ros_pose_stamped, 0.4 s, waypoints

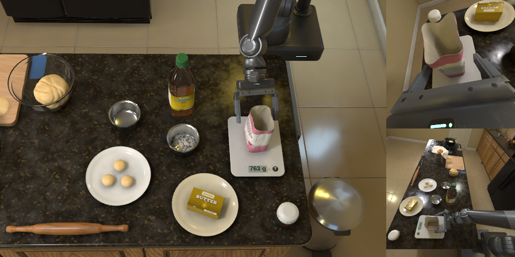R 592 -135 1022, 80 7 -60, 9 -100 0, 105. Camera 1320 -388 2213, -50 4 -86, 2 100 3
pose: {position: {x: 0.5918, y: -0.1346, z: 1.0220}, orientation: {x: -0.893, y: -0.041, z: -0.448, w: 0.020}}
gripper: {position: 0.1051}

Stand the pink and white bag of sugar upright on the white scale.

pose: {position: {x: 0.5328, y: -0.1397, z: 1.0663}, orientation: {x: -0.893, y: -0.041, z: -0.447, w: 0.020}}
gripper: {position: 0.1096}
